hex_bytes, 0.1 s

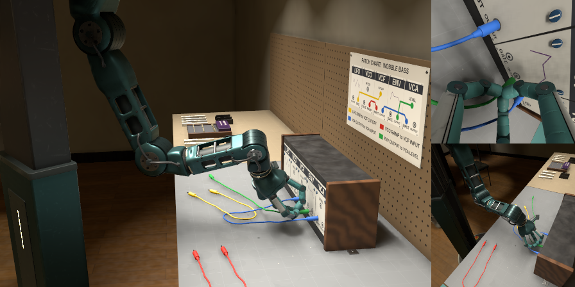R 213 526 1166, 68 73 -5, 46 -48 -75, 1, tips 0 -10 137, 5 3 134, -9 5 137. Base. Camera 576, -1 27 96, 100 2 0

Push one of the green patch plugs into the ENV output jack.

800800800800800800FFF800800800800800800800800800800800800
